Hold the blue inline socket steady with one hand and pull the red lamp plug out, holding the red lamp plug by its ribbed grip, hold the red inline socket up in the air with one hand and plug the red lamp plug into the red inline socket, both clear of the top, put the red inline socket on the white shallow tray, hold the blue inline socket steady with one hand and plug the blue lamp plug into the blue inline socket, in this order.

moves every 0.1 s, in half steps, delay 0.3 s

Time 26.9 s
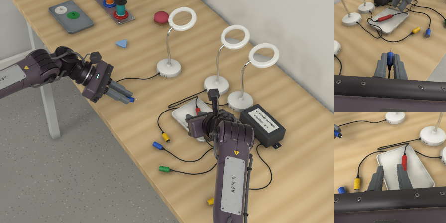C548 R527764485465558573590500544027e536726359 L484763502587549488473525407012e376716443

R449504453502462503500 L505494489532508482500
R449504453501462502500 L506494491533508484500
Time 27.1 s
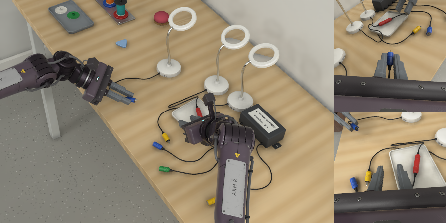C548 R521765480454557568583500556027e537726358 L485763502589544491473537411012e372716443

R454504457500466500500 L504492492528508485500
R464502467501474502500 L501494492521506488500
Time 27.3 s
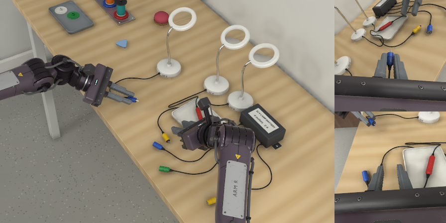C548 R515765474442556559571500570027e537725357 L486762501593537494473553419012e370718444

R476502478501484502500 L500496493513502493500
R490498490500492500500 L498498497506500498500
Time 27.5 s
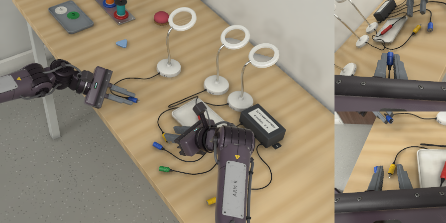C548 R511766470436556553564500577027e537724358 L486762500594534495474561425012e369719444

hold
hold
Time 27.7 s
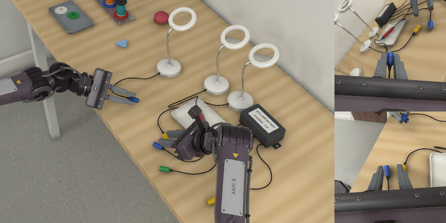C548 R507766467431555548557500582027e537724358 L487761499595531495475567430012e368719444

R496500498
R493506500 L499496496503502498500
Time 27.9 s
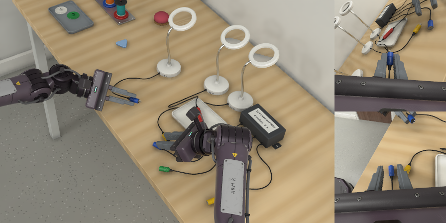C548 R507766467431555546555500583027e537723359 L487761499595530496475568431012e368719444

R490518503500502500500 L501494494513504493500
R486526508 L500494493520504490500
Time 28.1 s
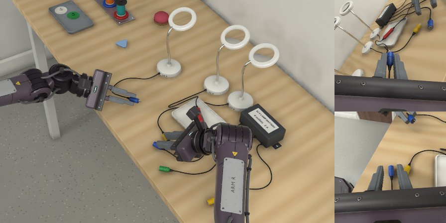C548 R507766467430555546555500583027e537724359 L487761499595530496475568431012e368719444

R484530509 L499494491528504487500
R485526506 L500492493528506487500
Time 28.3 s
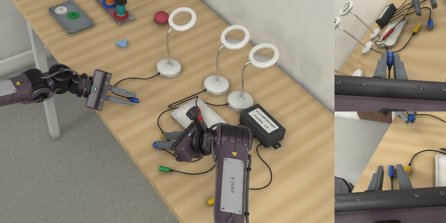C548 R506767467431555546555500583027e537725359 L487761499596529496475570433012e368720444

R490516503 L500494493522506489500
R494508499 L498496494514502492500
